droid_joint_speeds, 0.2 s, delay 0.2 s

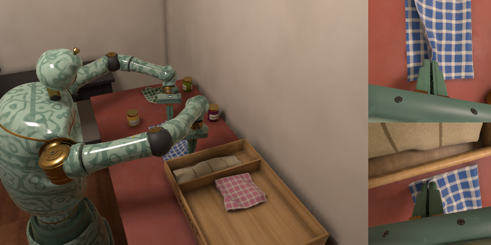R joints 115 16 -107 66 -113 118 97, 595 -144 44, -18 -16 -97, -98 0 18, 2. L joints 111 32 -103 76 153 -84 137, 589 111 45, -17 -50 -85, -97 22 6, 2. Torso joints 197. Base. Camera 239 -1020 906, 28 75 -60, 93 -35 -1

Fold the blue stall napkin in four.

[-0.06, -0.04, -0.01, -0.10, -0.01, -0.04, -0.03, 0.97, -0.17, -0.04, 0.21, -0.13, -0.13, -0.12, 0.03, 0.97, -0.002, 0.000, 0.000, 0.00]
